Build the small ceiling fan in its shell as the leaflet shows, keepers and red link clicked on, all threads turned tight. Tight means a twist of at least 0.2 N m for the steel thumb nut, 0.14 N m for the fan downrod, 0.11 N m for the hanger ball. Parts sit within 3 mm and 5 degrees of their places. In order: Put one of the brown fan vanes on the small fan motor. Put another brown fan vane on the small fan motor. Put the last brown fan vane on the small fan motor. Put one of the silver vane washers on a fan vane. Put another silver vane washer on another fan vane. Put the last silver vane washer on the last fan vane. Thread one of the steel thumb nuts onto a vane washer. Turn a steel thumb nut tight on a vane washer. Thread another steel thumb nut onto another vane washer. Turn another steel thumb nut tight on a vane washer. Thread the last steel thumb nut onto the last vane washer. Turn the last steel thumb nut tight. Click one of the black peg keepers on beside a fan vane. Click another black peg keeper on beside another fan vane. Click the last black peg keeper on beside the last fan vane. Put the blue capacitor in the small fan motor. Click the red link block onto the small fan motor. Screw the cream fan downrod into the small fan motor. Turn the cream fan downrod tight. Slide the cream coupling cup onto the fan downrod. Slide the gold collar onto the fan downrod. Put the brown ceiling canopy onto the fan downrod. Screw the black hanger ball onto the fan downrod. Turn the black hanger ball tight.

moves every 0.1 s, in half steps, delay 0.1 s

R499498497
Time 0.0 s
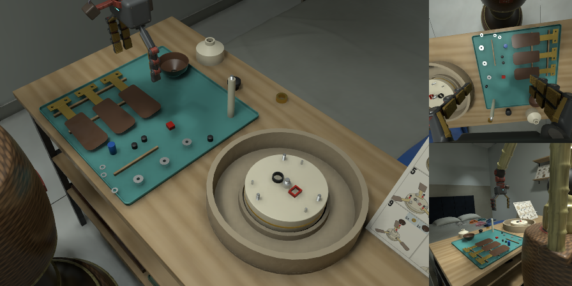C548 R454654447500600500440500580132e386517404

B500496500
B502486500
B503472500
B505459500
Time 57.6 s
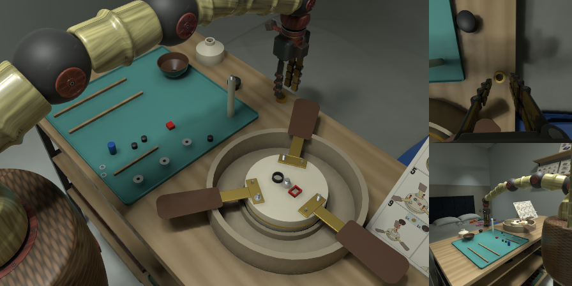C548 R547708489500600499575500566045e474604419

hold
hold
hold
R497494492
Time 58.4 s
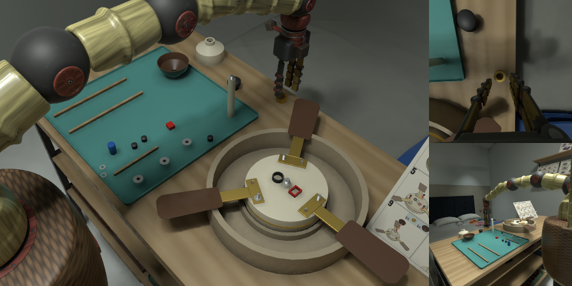C548 R548707488500600500575500566045e475603419

hold
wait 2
R492504499
R488512501
R489518500
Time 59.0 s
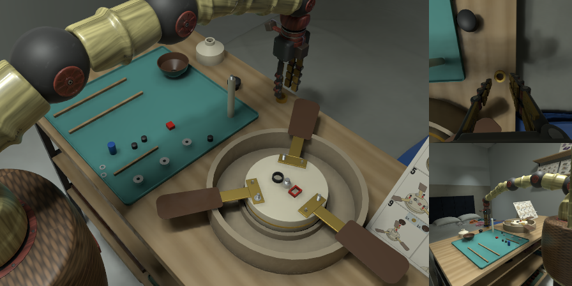C548 R547708488500600500575500566045e474603419

R496516498
R499512497
R497508497
hold
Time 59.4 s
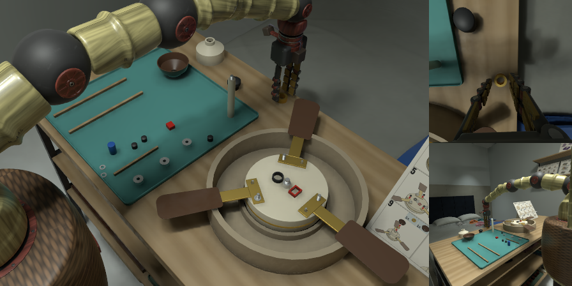C548 R546712489500600500575500566045e474607420

hold
R498496495
hold
hold
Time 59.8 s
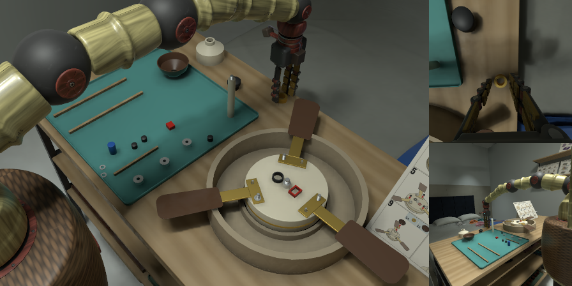C548 R546713489500600500575500566045e474607420

hold
R497494497500500500460
R497494497500500500460
R497496497500500500460
hold
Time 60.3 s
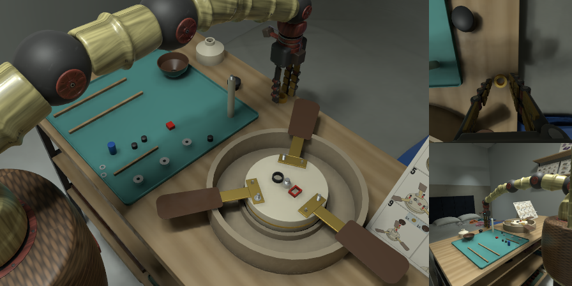C548 R546713489500600500575500566045e474607420

R498496495502500501460
R498494495502500501464
hold
hold
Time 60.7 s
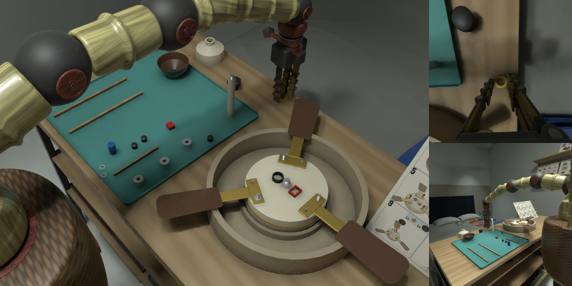C548 R546713489500600500575500566032e474607419

hold
hold
R497470497
R497440497
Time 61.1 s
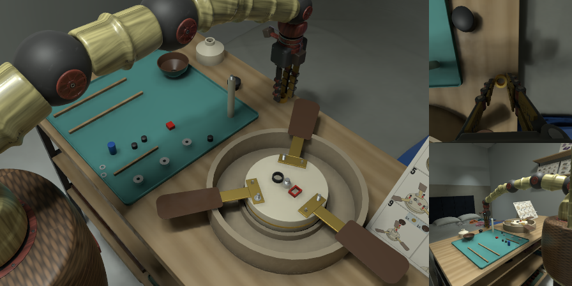C548 R546713489499600500575500566031e474607419

R497396497501500498500
R492372492
R485356489500496500500
R471364481499490502500
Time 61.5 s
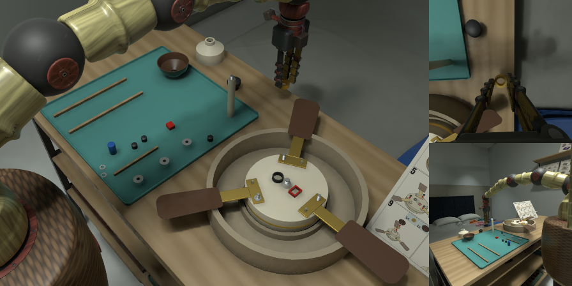C548 R546696489501600501575499566031e472593418

R449392471499482502500
R431422463497478501500
R414450453497472501500
R400472445499466502500
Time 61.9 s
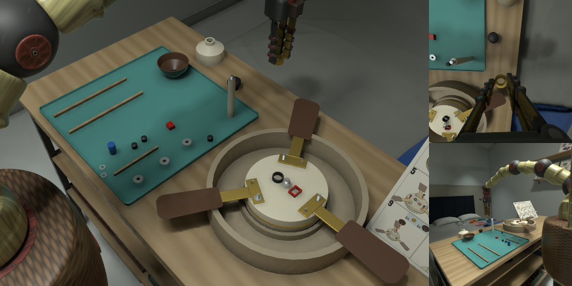C548 R537674484501600500567499574031e465569413

R388492437499462502500
R381504437499460502500
R380506436499460502500
R381508437499460502500
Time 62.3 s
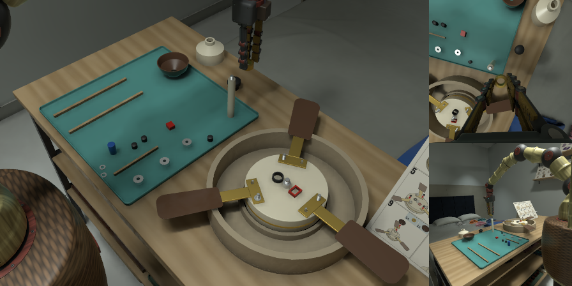C548 R515671473501600501546499589031e451549404

R381508437497460501500
R382508435497460501500
R381508437499458502500
R383506438499460502500
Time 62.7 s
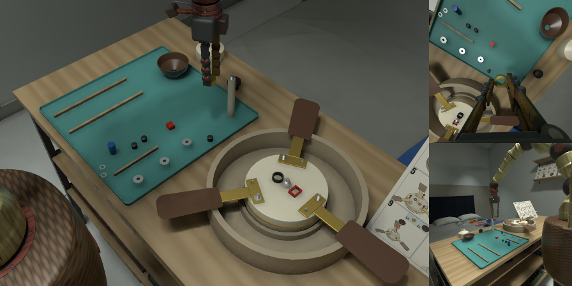C548 R490673460501600500518500598031e437537396

R381506437499460502500
R381508437499460502500
R381508437499460502500
R383508438499460502500
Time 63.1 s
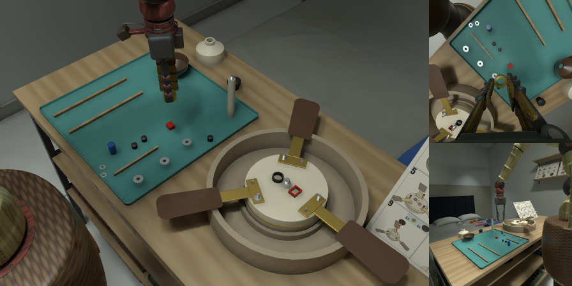C548 R465675447501600501489499599031e424529387

R385514438499460502500
R389528440499462502500
R401548448498466504500
R422570459498474504500
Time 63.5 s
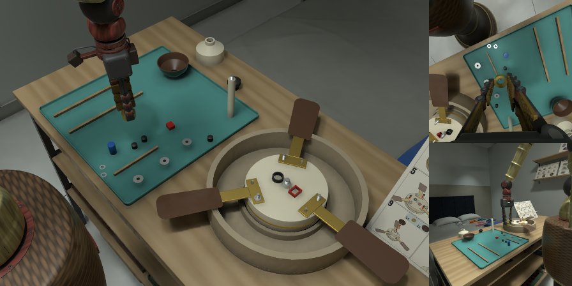C548 R441679435501600501462500592031e413524379

R447584472499482502500
R469592482500488500500
R483582490
R493560495502498501500
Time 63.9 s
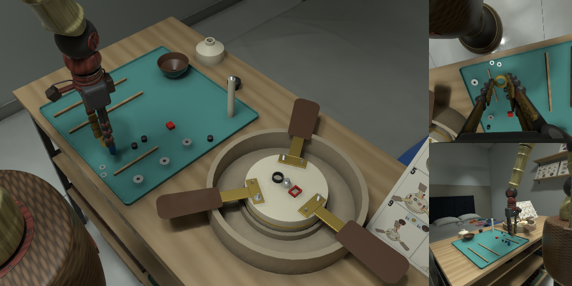C548 R429696429500600499448501586031e413531388

R499534497
hold
hold
R499496497
